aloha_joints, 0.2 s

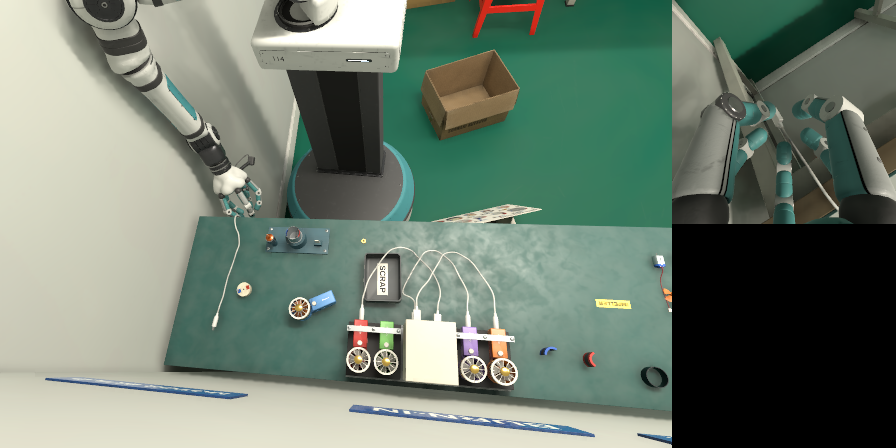R joints 53 69 114 96 32 -166, 384 -214 719, 43 31 -85, 85 18 50, 39, tips 0 -28 146, 26 -9 147, 16 22 147, -16 22 147, -27 -8 147. Torso joints 783. Base. Camera 775 255 1681, -36 -18 -92, -16 98 -13
[0.932, 1.209, 1.986, 1.681, 0.560, -2.894, 0.25, 0.000, -0.028, 0.146, 0.026, -0.009, 0.147, 0.016, 0.022, 0.147, -0.016, 0.022, 0.147, -0.027, -0.008, 0.147, 0.783, 0.000, 0.000, 0.000]

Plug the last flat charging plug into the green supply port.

[0.910, 1.220, 1.961, 1.711, 0.534, -2.882, 0.25, 0.000, -0.028, 0.146, 0.026, -0.009, 0.147, 0.016, 0.023, 0.147, -0.016, 0.023, 0.147, -0.027, -0.008, 0.147, 0.783, 0.000, 0.000, 0.000]
